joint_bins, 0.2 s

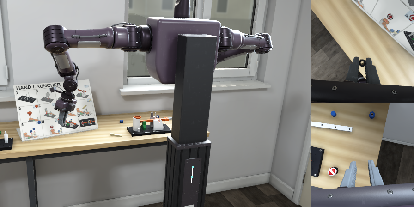R joints 71 80 -99 121 -45 -23 -77, 422 -288 173, 35 11 -93, 29 -96 0, 23. L joints 76 94 -112 109 -50 -25 -32, 322 503 123, 12 23 -97, 74 -67 -7, 13. Torso joints 830. Base. Camera -1234 597 709, 89 -34 -30, -34 -94 5

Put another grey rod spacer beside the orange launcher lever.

128 128 128 128 128 128 128 54 128 127 136 150 118 126 115 1 128 128 128 128
